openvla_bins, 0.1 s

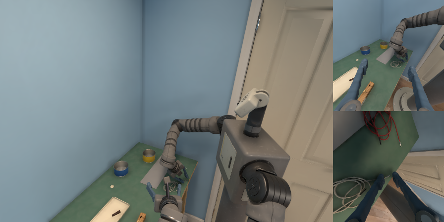R 117 450 1162, 44 66 61, 73 -66 18, 26. L -11 341 775, -11 1 99, 99 11 11, 124. Camera 887, 6 -92 -39

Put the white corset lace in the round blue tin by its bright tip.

133 128 128 128 128 128 54 128 128 128 128 128 128 255
